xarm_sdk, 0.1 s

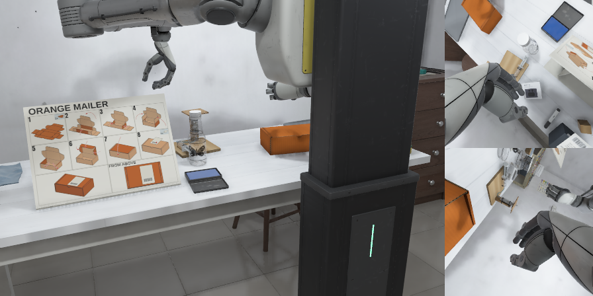R 492 -124 971, 93 -30 -20, 31 95 0, 23, tips 15 31 134, 25 70 136, 6 70 135, -11 71 132. L 603 323 1039, 27 62 -74, 6 76 65, 24, tips 15 -31 134, 25 -70 135, 7 -71 135, -11 -71 131. Base. Camera -796 560 1263, 89 -31 -32, -34 -94 -3
right.set_servo_cartesian([492.2, -124.3, 970.9, -178.9, 78.2, 163.1])
right.set_gripper_position(191)
right.move_thumb(15.3, 30.7, 133.7)
right.move_index(24.9, 70.2, 135.6)
right.move_middle(6.4, 70.2, 134.9)
right.move_ring(-11.3, 71.1, 131.5)
left.set_servo_cartesian([603.1, 322.8, 1038.7, 138.7, 9.5, 167.1])
left.set_gripper_position(193)
left.move_thumb(15.3, -30.6, 134.2)
left.move_index(24.8, -70.2, 135.1)
left.move_middle(6.6, -70.6, 135.1)
left.move_ring(-10.9, -70.9, 131.0)
base.move(0.0, 0.0, 0.0)

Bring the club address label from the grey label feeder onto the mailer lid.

right.set_servo_cartesian([492.1, -124.3, 971.0, -179.0, 78.2, 163.0])
right.set_gripper_position(194)
right.move_thumb(15.4, 29.9, 133.8)
right.move_middle(6.9, 70.1, 135.3)
right.move_ring(-11.4, 71.1, 131.5)
left.set_servo_cartesian([610.5, 369.5, 1036.1, 136.7, 6.9, 158.0])
left.set_gripper_position(197)
left.move_thumb(14.9, -30.3, 134.4)
left.move_index(24.7, -70.2, 135.1)
left.move_middle(6.6, -69.8, 135.0)
base.move(0.0, 0.2, 0.0)
